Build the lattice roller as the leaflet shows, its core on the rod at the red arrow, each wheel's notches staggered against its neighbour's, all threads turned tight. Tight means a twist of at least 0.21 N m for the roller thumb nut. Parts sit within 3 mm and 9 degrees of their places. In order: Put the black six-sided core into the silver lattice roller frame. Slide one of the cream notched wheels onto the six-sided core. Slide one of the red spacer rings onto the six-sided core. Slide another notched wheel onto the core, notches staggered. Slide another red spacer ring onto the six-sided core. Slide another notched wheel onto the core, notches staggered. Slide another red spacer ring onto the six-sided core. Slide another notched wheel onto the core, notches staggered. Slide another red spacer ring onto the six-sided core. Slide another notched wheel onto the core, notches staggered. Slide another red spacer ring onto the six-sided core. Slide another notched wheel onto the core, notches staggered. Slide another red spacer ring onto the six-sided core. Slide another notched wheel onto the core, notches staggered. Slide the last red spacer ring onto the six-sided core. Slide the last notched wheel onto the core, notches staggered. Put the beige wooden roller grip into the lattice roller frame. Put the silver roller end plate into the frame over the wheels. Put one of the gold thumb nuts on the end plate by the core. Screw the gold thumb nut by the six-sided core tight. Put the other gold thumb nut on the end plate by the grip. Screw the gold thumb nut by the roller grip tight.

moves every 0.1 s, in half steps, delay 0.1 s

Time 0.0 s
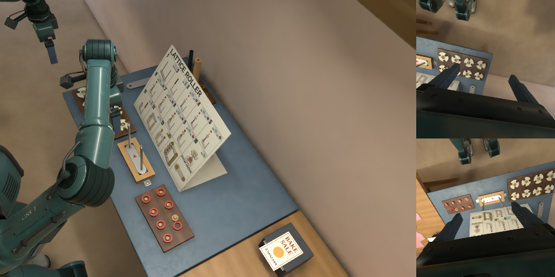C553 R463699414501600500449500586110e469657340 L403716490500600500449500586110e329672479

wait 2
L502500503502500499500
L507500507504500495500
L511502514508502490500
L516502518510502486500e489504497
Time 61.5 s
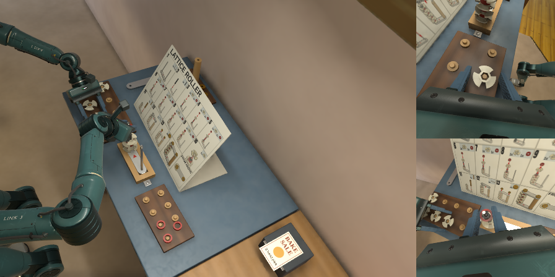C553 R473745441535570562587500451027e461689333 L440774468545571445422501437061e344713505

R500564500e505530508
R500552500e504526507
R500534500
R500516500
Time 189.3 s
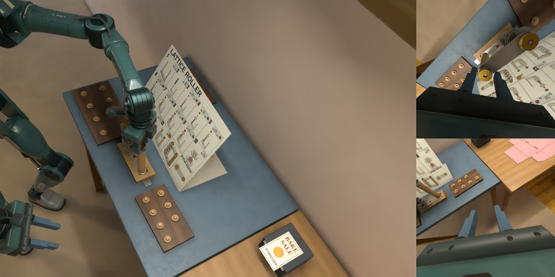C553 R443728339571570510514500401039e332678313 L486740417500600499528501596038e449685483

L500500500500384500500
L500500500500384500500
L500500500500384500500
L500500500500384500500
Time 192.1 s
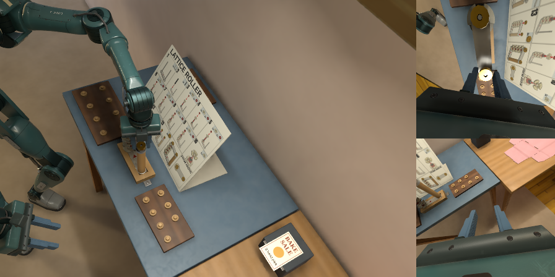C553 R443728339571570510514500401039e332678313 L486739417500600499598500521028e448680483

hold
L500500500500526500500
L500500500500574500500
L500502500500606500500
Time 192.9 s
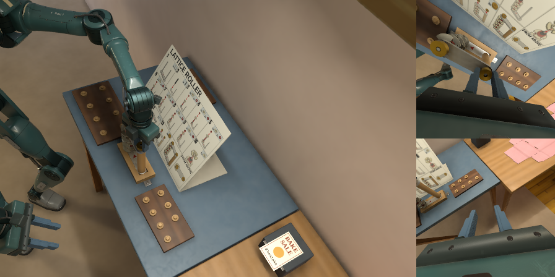C553 R443728339571570510514500401039e332678313 L486739417500600499568499426026e449682483

L500502500500616500500
L498500501500616500500
L498500501500616500500
L500502500500618500500
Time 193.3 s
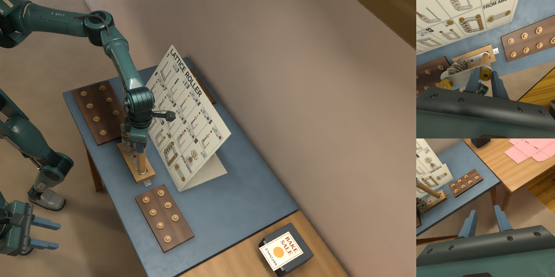C553 R443728339571570510514500401039e332678313 L486739417500600499485499401026e449683483

L500502500500616500500
L498502501500614500500
L499500503500616500500
L501502502500616500500
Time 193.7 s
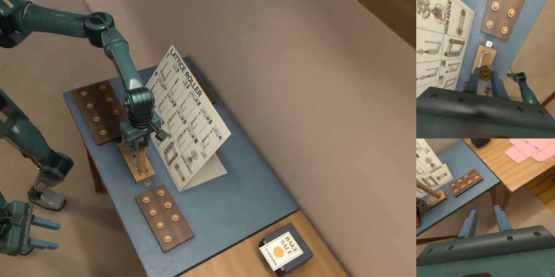C553 R443728339571570510514500401039e332678313 L486739417500600499414500450026e449684483

L500500500500616500500
L500500500500616500500
L500500500500616500500e501496497
L500500500500616500500
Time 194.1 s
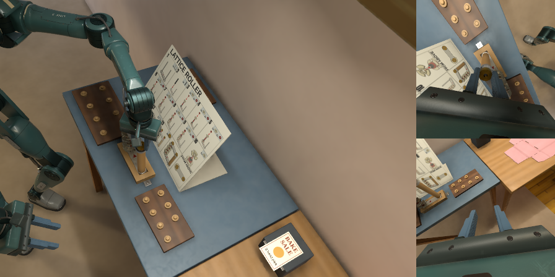C553 R443728339571570510514500401039e332678313 L486740417500600499406500535026e449685483

L500500500500616500500
L500500500500616500500
L500500500500616500500
L500500500500616500500
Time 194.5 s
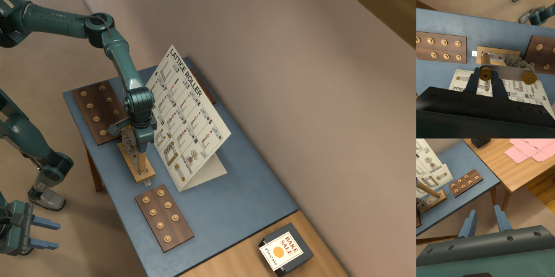C553 R443728339571570510514500401039e332678313 L486740417500600499469501595026e449685483

L500500500500616500500
L500500500500616500500
L500500500500616500500
L499500498500590500500
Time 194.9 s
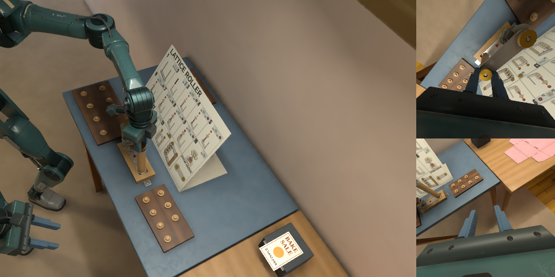C553 R443728339571570510514500401039e332678313 L486740417500600499554501584026e449686483

L499500498500544500500
hold
hold
L501500497500450500512
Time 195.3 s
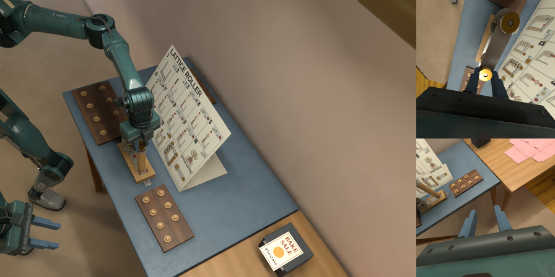C553 R443728339571570510514500401039e332678313 L486740417500600499577500564026e449686483

L502500499500400500500
L500500500500386500500
L500500500500384500500
L501500502500384500500
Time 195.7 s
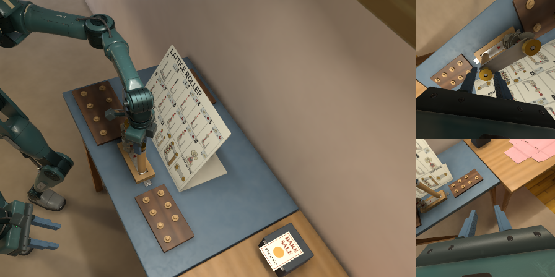C553 R443728339571570510514500401039e332678313 L486740417500600500517500599038e449686483

L500500500500384500500e498492504
L500500500499382498500
L500500500500384500500
L501500502498384501500
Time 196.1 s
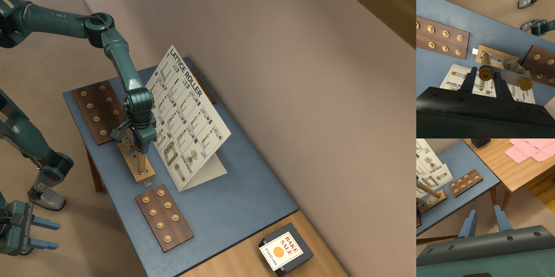C553 R443728339571570510514500401039e332678313 L486740417500600500434501575038e449685483

L500500500500382500500
L500500500500384500500
L499500498500384500500
L500500500500384500500
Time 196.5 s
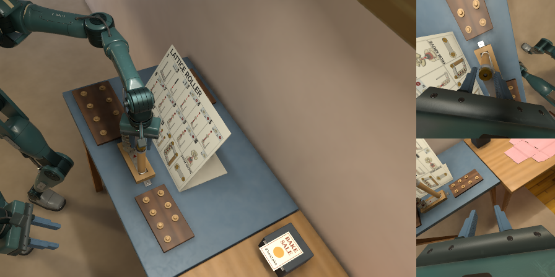C553 R443728339571570510514500401039e332678313 L486740417500600499400500496038e449684483

L500500500500384500500
L501500502500384500500
L501500502500382500500
L500500500502384499500e497490499
